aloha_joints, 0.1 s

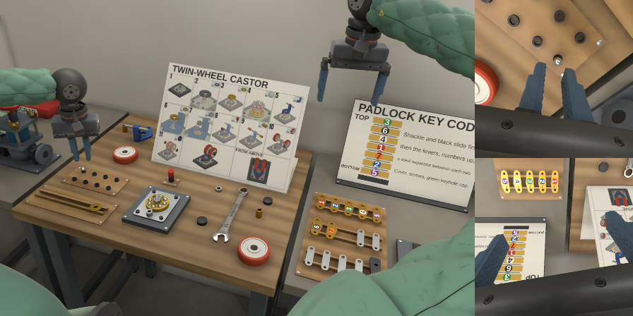R joints 120 64 -106 100 -76 98 -145, 749 -458 322, 0 0 -100, 0 100 0, 110. L joints 92 45 -99 101 90 -82 72, 798 213 59, -1 0 -100, -29 96 0, 20. Torso joints 633. Base. Camera -45 -251 665, 83 3 -56, 8 -100 6
[1.601, 0.790, -1.719, 1.759, 1.565, -1.438, 1.263, 0.18, 2.086, 1.109, -1.855, 1.737, -1.324, 1.706, -2.528, 1.00, 0.633, 0.000, 0.000, 0.000]

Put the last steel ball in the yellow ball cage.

[1.584, 0.793, -1.724, 1.751, 1.547, -1.424, 1.253, 0.18, 2.086, 1.110, -1.855, 1.738, -1.324, 1.706, -2.529, 1.00, 0.633, 0.000, 0.000, 0.000]
